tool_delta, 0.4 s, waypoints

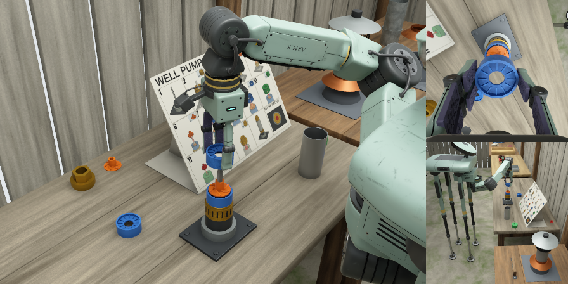R 22 524 747, 0 100 1, 38 1 -93, 53. Base. Camera 740, 1 56 83, 100 -2 0

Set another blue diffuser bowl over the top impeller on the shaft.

R501501505499500501492 B500501500
